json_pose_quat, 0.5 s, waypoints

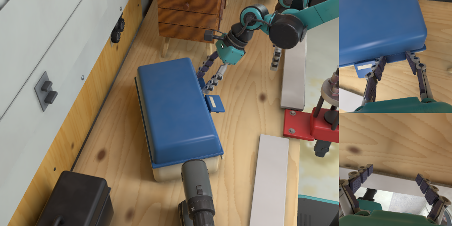R 485 -179 62, 0 0 -100, 0 -100 0, 116. L 698 49 121, 47 22 -86, 42 -91 0, 59. Camera 577 949 1004, 17 -64 -75, -97 -24 -2
{"right": {"position": [0.485, -0.179, 0.062], "rotation": [0.000, -1.000, 0.000, 0.001], "gripper": 0.116}, "left": {"position": [0.698, 0.049, 0.121], "rotation": [0.059, -0.941, -0.207, -0.263], "gripper": 0.059}}

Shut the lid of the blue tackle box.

{"left": {"position": [0.697, 0.049, 0.110], "rotation": [0.055, -0.943, -0.207, -0.256], "gripper": 0.049}}
